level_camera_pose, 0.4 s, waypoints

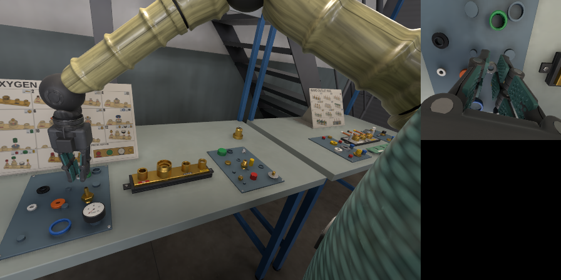R -330 381 450, -1 100 -1, 97 1 22, 15. Camera 1334, 6 45 89, 99 -14 0
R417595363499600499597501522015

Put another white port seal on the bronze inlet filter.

R446590373500600499597500522009
